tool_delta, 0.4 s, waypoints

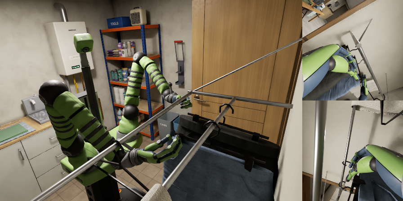R 55 365 549, 84 -44 33, 37 0 -93, 26, tips 15 21 147, 23 61 143, 6 62 144. L 107 357 815, -34 -11 -93, -94 -2 34, 26, tips 15 -20 147, 23 -61 143, 6 -62 143. Camera 1723, -3 37 93, 100 8 0

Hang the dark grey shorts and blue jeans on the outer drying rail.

R478580542499500500501t500500500i500500500m500500500 L491406526503532501501t500500500i500500500m500500500
